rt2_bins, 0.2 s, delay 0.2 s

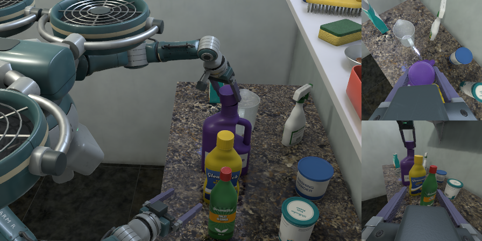R 377 96 235, 37 89 -26, 92 -39 0, 80. L 434 496 326, 26 39 -88, 91 -39 10, 60. Camera 538 -599 1007, -19 79 -58, 97 24 0

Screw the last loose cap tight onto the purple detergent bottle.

0 128 128 128 128 128 128 0 130 129 126 128 128 128 87
